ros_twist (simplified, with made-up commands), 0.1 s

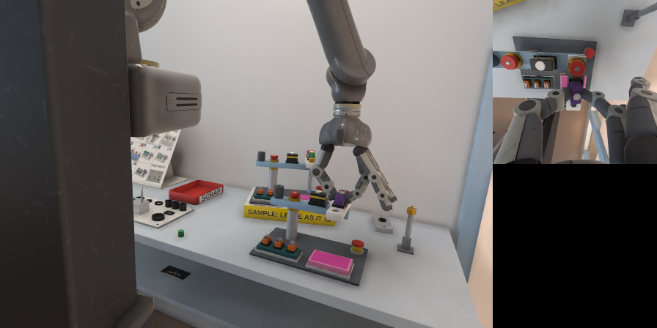R 382 -352 175, -4 -3 -100, -23 -97 4, 13, tips 0 -18 174, 30 107 171, 0 19 178, -30 101 174. Base. Camera -338 -290 385, 95 22 -21, 23 -97 4

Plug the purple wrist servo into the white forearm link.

twist: {linear: {x: 0.001, y: 0.003, z: 0.045}, angular: {x: 0.00, y: 0.00, z: 0.00}}
gripper: {position: 0.000}
thumb: {thumb_x: 0.000, thumb_y: 0.000, thumb_z: 0.000}
index: {index_x: 0.000, index_y: 0.000, index_z: 0.000}
middle: {middle_x: 0.000, middle_y: 0.000, middle_z: 0.000}
ring: {ring_x: 0.000, ring_y: 0.000, ring_z: 0.000}
cmd_vel: {linear: {x: 0.000, y: 0.000}, angular: {z: 0.00}}
